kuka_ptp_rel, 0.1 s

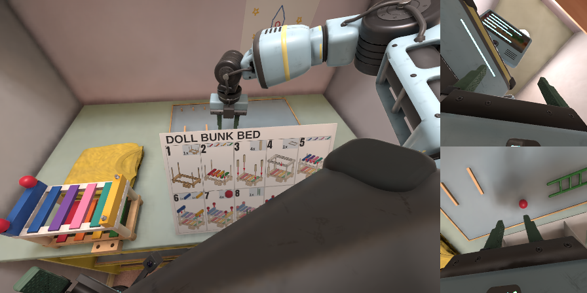R joints 130 43 -124 93 -77 68 76, 533 -285 125, 0 0 -100, -54 -84 0, 42. L joints 1 6 -28 126 164 -72 26, 225 92 306, 0 -20 98, 77 63 13, 110. Torso joints 443. Base. Head -30 50. Camera 160 -39 551, 56 -32 -77, -50 -87 0

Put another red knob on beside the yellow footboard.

R: PTP_REL {A1 -0.96, A2 0.60, A3 -0.73, A4 -0.66, A5 -0.62, A6 -1.37, A7 -7.16}
L: PTP_REL {A1 0.16, A2 -0.03, A3 -0.06, A4 0.35, A5 -0.11, A6 0.32, A7 0.07}
SET_torso({t1 -1.6})
